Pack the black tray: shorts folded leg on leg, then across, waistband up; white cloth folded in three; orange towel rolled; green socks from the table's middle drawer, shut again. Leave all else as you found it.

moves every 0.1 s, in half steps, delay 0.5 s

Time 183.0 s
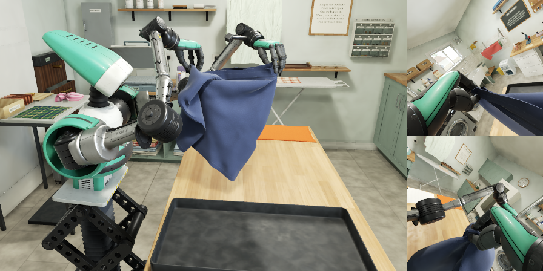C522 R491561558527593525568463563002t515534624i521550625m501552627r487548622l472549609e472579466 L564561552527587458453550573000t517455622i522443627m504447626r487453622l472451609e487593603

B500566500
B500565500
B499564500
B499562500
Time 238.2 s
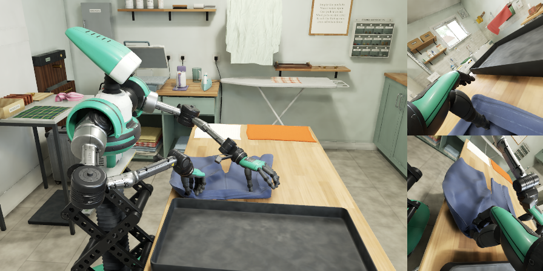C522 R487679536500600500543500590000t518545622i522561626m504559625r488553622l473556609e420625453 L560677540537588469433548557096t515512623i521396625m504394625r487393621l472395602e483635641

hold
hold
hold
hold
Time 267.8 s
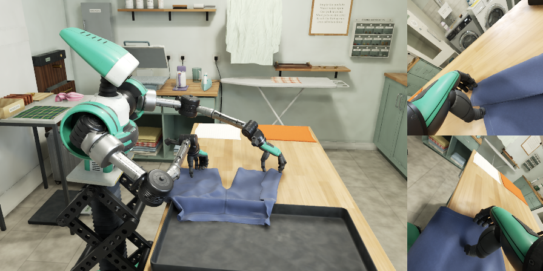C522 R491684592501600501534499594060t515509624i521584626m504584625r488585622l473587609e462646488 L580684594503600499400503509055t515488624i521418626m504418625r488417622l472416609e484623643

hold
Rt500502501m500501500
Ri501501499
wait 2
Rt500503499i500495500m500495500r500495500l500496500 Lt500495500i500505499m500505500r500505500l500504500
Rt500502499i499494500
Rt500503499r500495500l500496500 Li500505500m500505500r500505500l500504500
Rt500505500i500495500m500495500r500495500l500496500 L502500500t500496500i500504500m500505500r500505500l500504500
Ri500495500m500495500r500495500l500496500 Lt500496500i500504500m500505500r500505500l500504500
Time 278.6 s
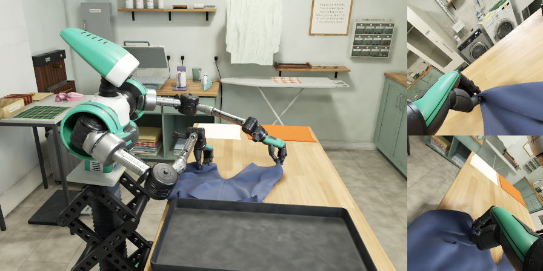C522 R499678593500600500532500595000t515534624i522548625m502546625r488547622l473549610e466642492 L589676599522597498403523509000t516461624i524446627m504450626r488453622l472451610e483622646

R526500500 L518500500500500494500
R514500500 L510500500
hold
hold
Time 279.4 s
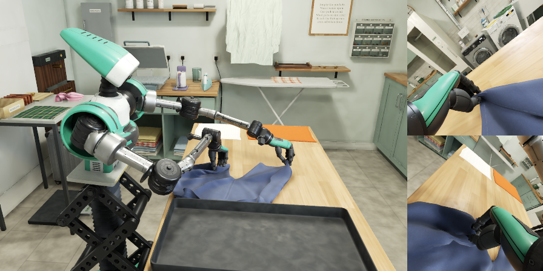C522 R514679593500600501533499594000t515534624i522548625m502546625r488547622l473549610e468641497 L598677599531595497405531509000t516461624i524446627m504450626r488453622l472451610e485624638

hold
R496496508 L498500506
R492492518 L498502510500500502500
R486486530 L496504514
R484482538 L496504516500500502500
R482480542e512486530 L494506520500500502500
R482482542 L494504520
R482480542 L494504520500500502500
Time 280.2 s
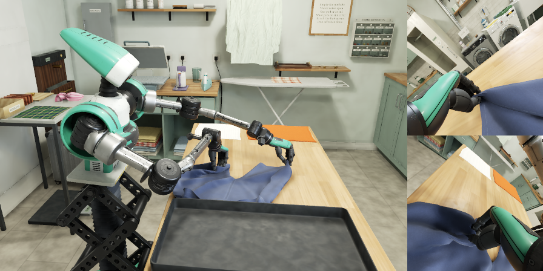C522 R513679594500600501533499594000t515534624i522548625m502546625r488547622l473549610e468640498 L598677600531595498405531509000t516461624i524446627m504450626r488453622l472451610e485624639

R482482542 L494506518500500504500
R484484534 L494506516
R488490524 L496504512
hold
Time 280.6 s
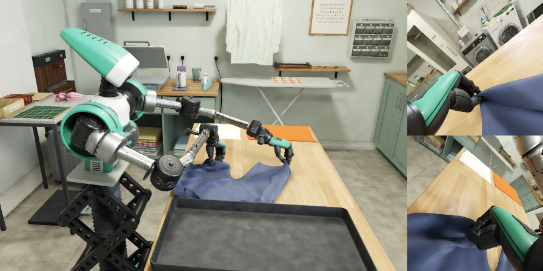C522 R510676602500600500533500594000t515534624i522548625m502546625r488547622l473549610e470638503 L597678603529596497405529509000t516461624i524446627m504450626r488453622l472451610e484624642

hold
hold
R500498500
hold
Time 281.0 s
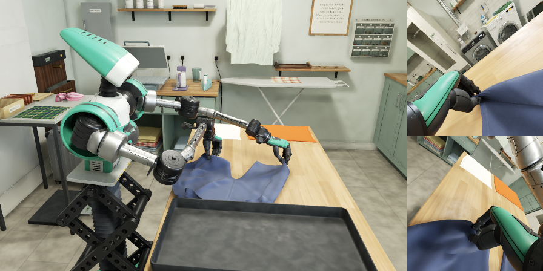C522 R507672609500600500533500594000t515534624i522548625m502546625r488547622l473549610e471637509 L596679606528596497404528509000t516461624i524446627m504450626r488453622l472451610e483624644

hold
hold
L498498500
hold
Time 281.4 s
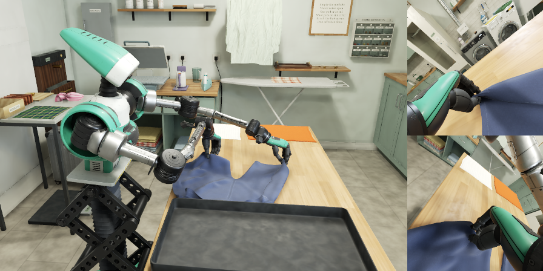C522 R507672610500600501533499594000t515534624i522548625m502546625r488547622l473549610e471637509 L596680607528596497404528509000t516461624i524446627m504450626r488453622l472451610e483624644

hold
L500498500
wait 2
B500503500
B500511500
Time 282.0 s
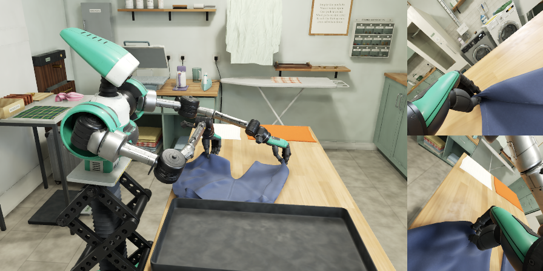C522 R507672610500600501533499594000t515534624i522548625m502546625r488547622l473549610e471637509 L596679607528596497404528509000t516461624i524446627m504450626r488453622l472451610e483624645

R500500502498500500500 B500522500
B500534500
B500544501
R500500508 B500551501
B500555501
B500556500
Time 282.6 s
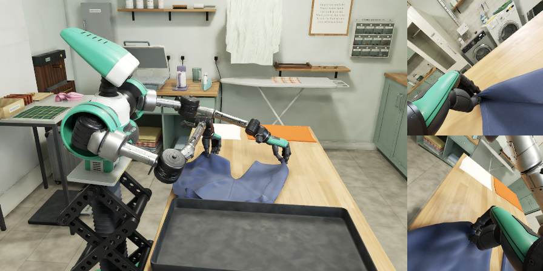C522 R507672613500600501533499594000t515534624i522548625m502546625r488547622l473549610e472637513 L596679610528596498404528509000t516461624i524446627m504450626r488453622l472451610e483624649

B500553500
B500547500
B500540500
B500530500
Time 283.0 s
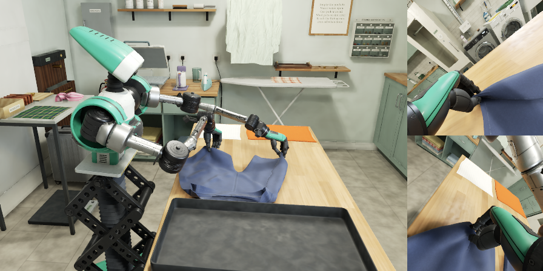C522 R509672634500600500533500594000t515534624i522548625m502546625r488547622l473549610e474637533 L598679631528596498404528509000t516461624i524446627m504450626r488453622l472451610e485624668

B500518500
hold
hold
hold
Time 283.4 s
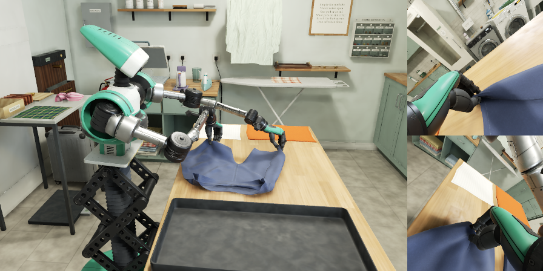C522 R511672654500600499533500594000t515534624i522548625m502546625r488547622l473549610e476637552 L600680651528596497404528509000t516461624i524446627m504450626r488453622l472451610e487624688

hold
hold
hold
hold
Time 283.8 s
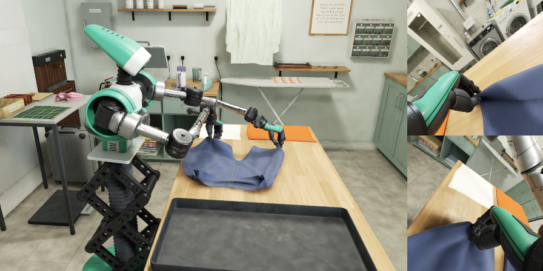C522 R511672658500600500533500594000t515534624i522548625m502546625r488547622l473549610e476637557 L600679655528596497404528509000t516461624i524446627m504450626r488453622l472451610e487624692

hold
hold
hold
R498516496
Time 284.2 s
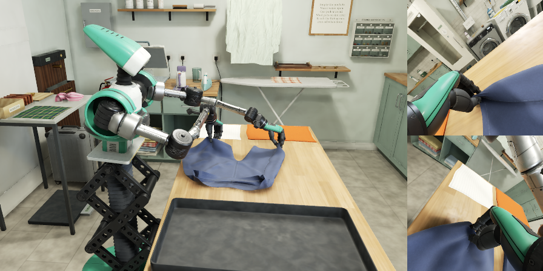C522 R511672658500600500533500594000t515534624i522548625m502546625r488547622l473549610e476637557 L600679655528596497404528509000t516461624i524446627m504450626r488453622l472451610e487624692

R494532490
R492542486
R492540486
R496526492
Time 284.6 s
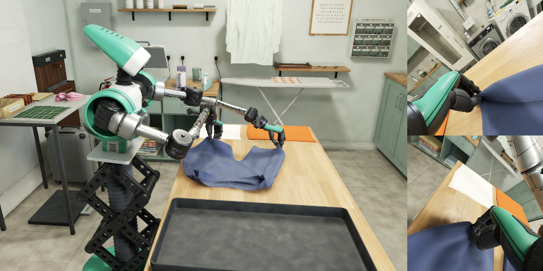C522 R511672658500600500533500594000t515534624i522548625m502546625r488547622l473549610e476637557 L600679655528596498404528509000t516461624i524446627m504450626r488453622l472451610e487624692

hold
hold
hold
R498494500500502500500t504533486i497483492m502492496r500501500l499501500
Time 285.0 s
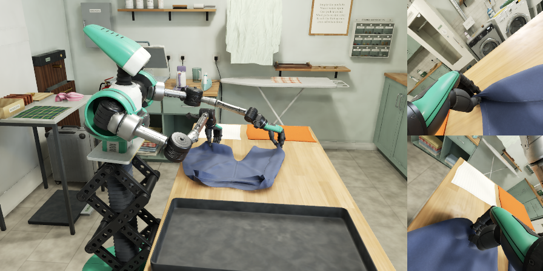C522 R510679655500600500533500594000t515534624i522548625m502546625r488547622l473549610e474640554 L600679655528596497404528509000t516461624i524446627m504450626r488453622l472451610e487624692

R498490500t503520492i499495497m501502498r499507501l499506501
Rt501497499i500517502m501520501r498524502l497519502
Rt500481501i500527501m500533503r498531501l499529500
Rt500475501i499525500m501527501r500523499l501522499
Rt500481501i499516499m502515499r502510498
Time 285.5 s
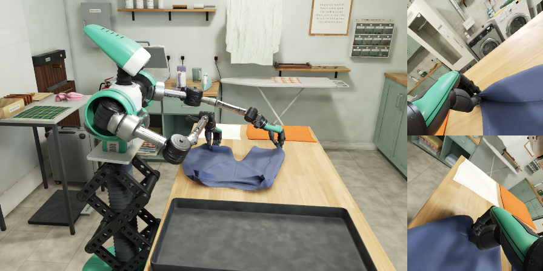C522 R510680655500600500533500594000t515534624i522548625m502546625r488547622l473549610e474641554 L600679655528596497404528509000t516461624i524446627m504450626r488453622l472451610e487624692

Rt500494499i499508499r502504498l502507499
Rm501501499
Ri500501500r500502500
hold
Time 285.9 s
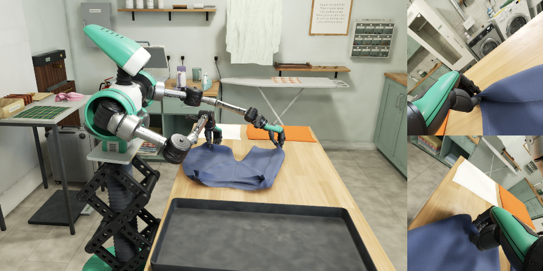C522 R510679655500600500534500594029t515525625i522568627m502571627r486573624l470572611e474641554 L600679655528596497404528509000t516461624i524446627m504450626r488453622l472451610e487624692

hold
hold
R500472498
R500446496
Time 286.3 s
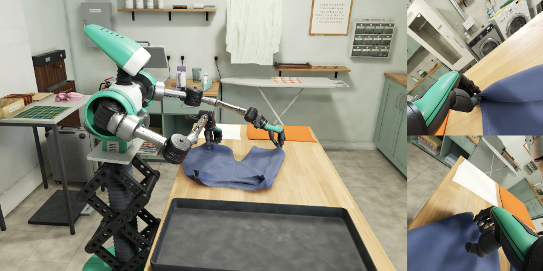C522 R510679655500600500534500594050t515514624i521580626m504580625r488580622l473582610e474641554 L600679655528596497404528509000t516461624i524446627m504450626r488453622l472451610e487624692

R498426490
R498424482
R500442470498500502500
R506464458496500502500
R512480442496500502500
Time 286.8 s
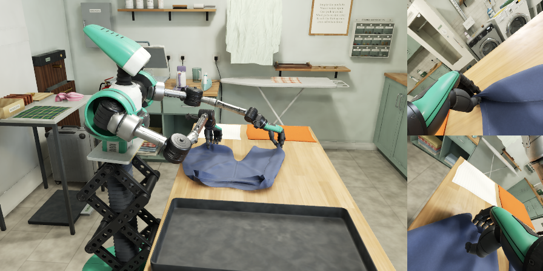C522 R510674655500600500534500594050t515514624i521579626m504580625r488580622l473582609e475639554 L600679655528596497404528509000t516461624i524446627m504450626r488453622l472451610e487624692

R518482428496500502500e496486446
R522484412496500502500
R528486400496500502500
R530490392496500502500
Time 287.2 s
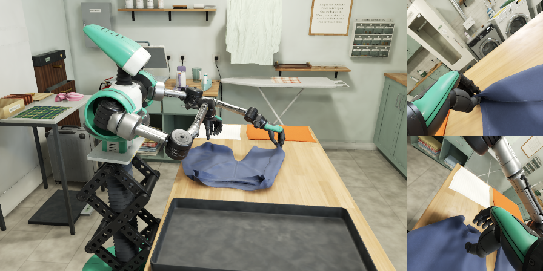C522 R510663649500600499534501594050t515514624i521579626m504580625r488580622l473582609e477635550 L600679655528596497404528509000t516461624i524446627m504450626r488453622l472451610e487624692

R532490388496500502500
R532492388496500502500
R532494388494500504500
R530496392
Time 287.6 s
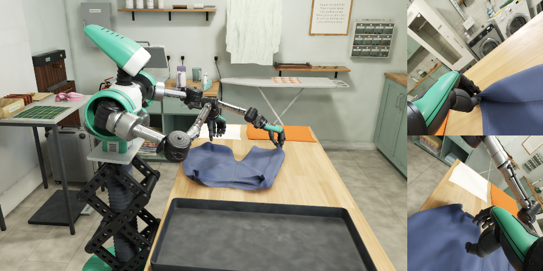C522 R514660632499600496534504594050t515514624i521579626m504580625r488580622l473582609e475633537 L600679655528596497404528509000t516461624i524446627m504450626r488453622l472451610e487624692

R528496398496500502500
R524500402494500502500
R524500406494500502500e478484464
R524500408494500502500e480482468
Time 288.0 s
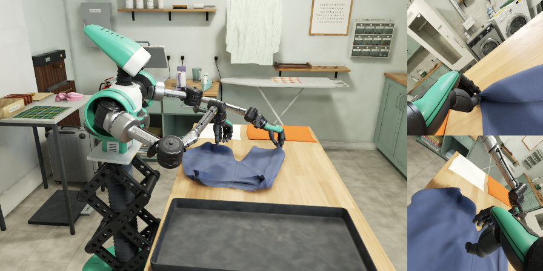C522 R520658612498600494534506594050t515514624i521579626m504580625r488580622l473582609e471632527 L600679655528596497404528509000t516461624i524446627m504450626r488453622l472451610e487624692

R524498408494500502500
R522498408494500502500
R522498406494500502500
R522498406494500502500
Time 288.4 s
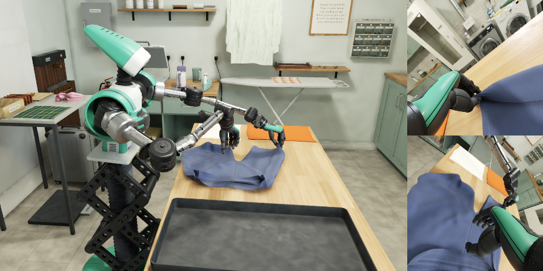C522 R526658589497599490534510594050t515514624i521579626m504580625r488580622l473582609e464630516 L600679655528596497404528509000t516461624i524446627m504450626r488453622l472451610e487624692

R522500410
R518500428496500502500
R512500448
R506498474
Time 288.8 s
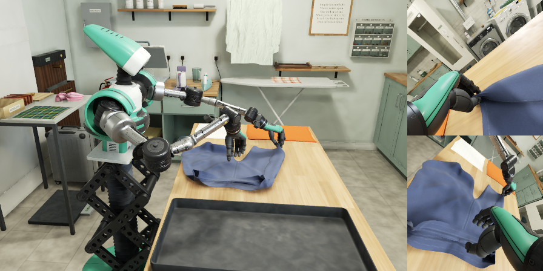C522 R531658570496599487533514593050t515514624i521579626m504580625r488580622l473582609e460627510 L600679655528596497404528509000t516461624i524446627m504450626r488453622l472451610e487624692

R502498490498500500500
hold
hold
hold
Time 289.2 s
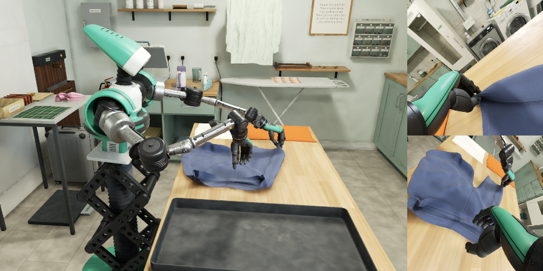C522 R535658555494599484533517593050t515514624i521579626m504580625r488580622l473582609e458625508 L600679655528596498404528509000t516461624i524446627m504450626r488453622l472451610e487624692

R512502518498500500500t500494501i500505500m500505500r500505500l500505500
R526502536494498502500t500490501i500510500m500510500r500510500l500509499
R542506554490496502500t500491500
R550510562488496502500
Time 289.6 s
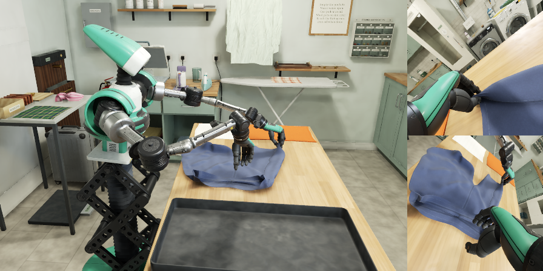C522 R535658553494598484533517593050t515514624i521579626m504580625r488580622l473582609e458625508 L600679655528596497404528509000t516461624i524446627m504450626r488453622l472451610e487624692

R548518562488494504500l500501500
R540522554488494504500
R532526544488496502500
R526530538488496500500
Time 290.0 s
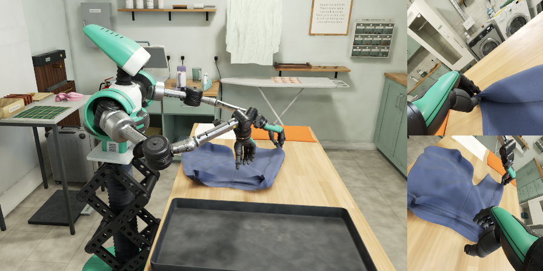C522 R540658559493598480532521592067t515506625i521588626m504588625r488589622l473590609e464624514 L600679654528596498404528509000t516461624i524446627m504450626r488453622l472451610e487624692

R516534528490496502500
R508540520492496502500e512500528
R502550512492498500500
R502558508494500500500
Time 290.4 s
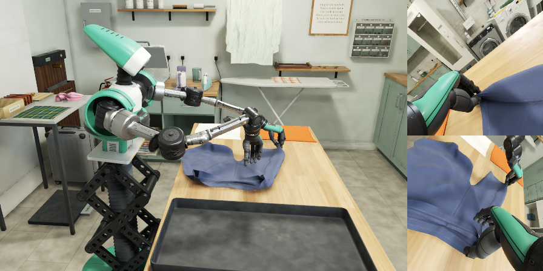C522 R548663570491596472528529591070t515504624i521589626m504589625r488590622l473591608e474622528 L600679655528596498404528509000t516461624i524446627m504450626r488453622l472451610e487624692

R500554504496500500500
R500542502498500500500
R500520502
hold
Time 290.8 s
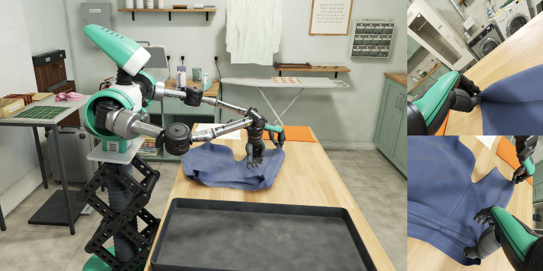C522 R550670574490594466525535590070t515504624i521589626m504589625r488590622l473591609e477622535 L600679655528596497404528509000t516461624i524446627m504450626r488453622l472451610e487624692

R498500500
hold
hold
R500498490
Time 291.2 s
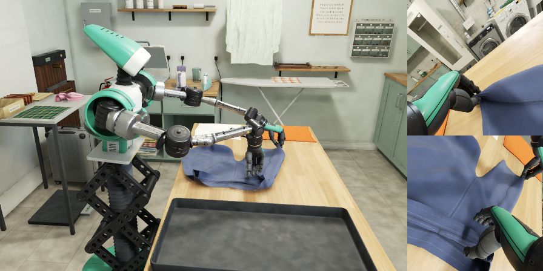C522 R551680575490593464525538589070t515504624i521589626m504589625r488590622l473591609e477626538 L600679655528596497404528509000t516461624i524446627m504450626r488453622l472451610e487624692

R498500480
R496500470
R494500466
R492500464
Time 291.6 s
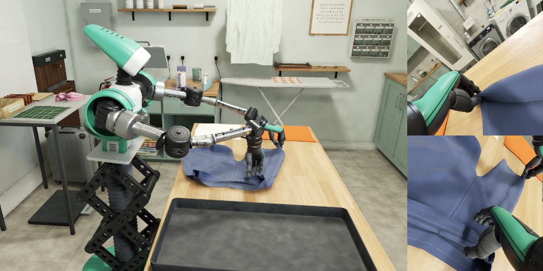C522 R551680575490593464525538589070t515504624i521589626m504589625r488590622l473591609e477626537 L600679655528596497404528509000t516461624i524446627m504450626r488453622l472451610e487624692

R492500466
R492500468
R490500472
R488500476
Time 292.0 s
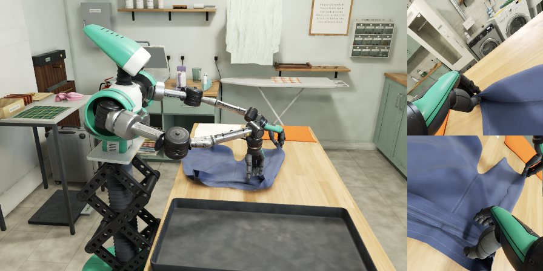C522 R550680571490593464525538589070t515504624i521589626m504589625r488590622l473591609e476626535 L600679655528596497404528509000t516461624i524446627m504450626r488453622l472451610e487624692

R486498478
R482498480
R476500482
R472500484
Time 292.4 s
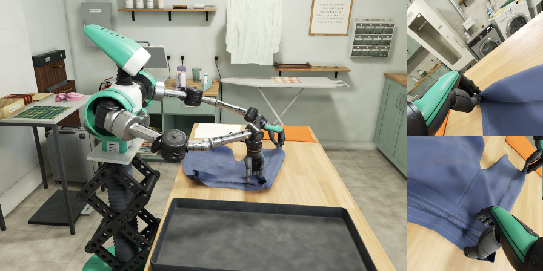C522 R548680563490593464525537589070t515504624i521589626m504589625r488590622l473591609e473627529 L600679655528596497404528509000t516461624i524446627m504450626r488453622l472451610e487624692

R468500486
R464500486
R460500490e474500464
R458500492
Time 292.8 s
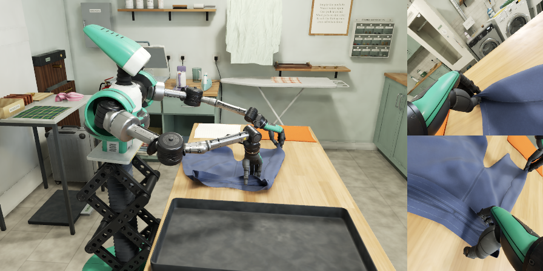C522 R545680559490593464525538589070t515504624i521589626m504589625r488590622l473591609e470628524 L600679655528596497404528509000t516461624i524446627m504450626r488453622l472451610e487624692

R456498494
R464500496
R474500498
R486500500
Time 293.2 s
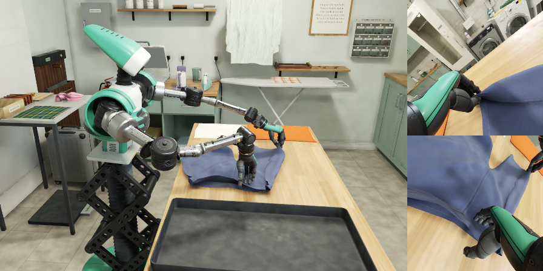C522 R538680557491593463525538589070t515504624i521589626m504589625r488590622l473591609e465629517 L600679655528596497404528509000t516461624i524446627m504450626r488453622l472451610e487624692

hold
hold
hold
R498492498502500500500 L500498498t503474489i496516494m501505497r499495502l498495501
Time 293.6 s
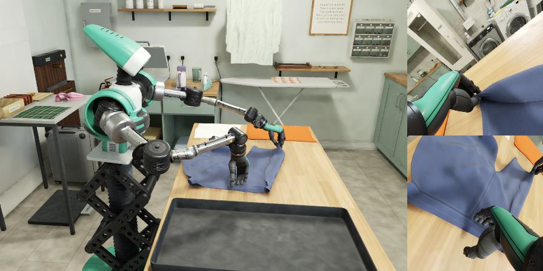C522 R531680556491593463525538589070t515504624i521589626m504589625r488590622l473591609e460630511 L600679655528596497404528509000t516461624i524446627m504450626r488453622l472451610e487624692

R496484494504500500500 L500498498500500498500t500503502i498491502m500481503r497477505l494479503
R494474490508502498500 L502498496500500496500t500535503i498461501m500457502r498455504l496457498
R492468488510502498500 L502498496t500549500i501452497m500448498r498450499l502454493
R490466488510502498500 L504498494498500496500t500546496i498461495r501467496l505468491
R488468488510502498500 Lr503486497
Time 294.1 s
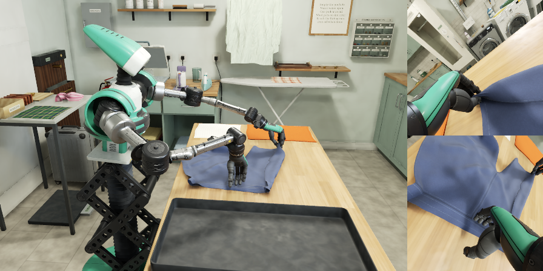C522 R530680556490593464525537589070t515504624i521589626m504589625r488590622l473591609e459630511 L600679655528596498404528509000t516460624i524445627m504449626r488452622l472450610e487624692

R486472488510502496500 L504498496500500496500t500509497i498494498r502493497l502494497
R484474490510502498500 L504498496500500496500r501495498
R484478494510502498500 L504498494500500496500
R486480496510502498500 L504498494498500496500
